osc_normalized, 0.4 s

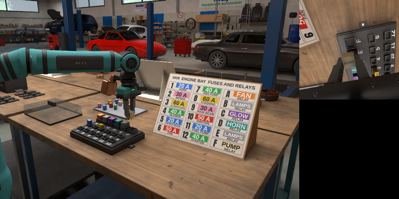R 546 -227 125, 1 0 -100, -100 -5 -1, 27. Base. Camera -165 -961 483, 72 63 -28, 65 -76 -1

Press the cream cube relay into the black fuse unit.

[-0.002, -0.022, -0.090, 0.005, 0.000, -0.011, 1.00, 0.000, 0.000, 0.000]
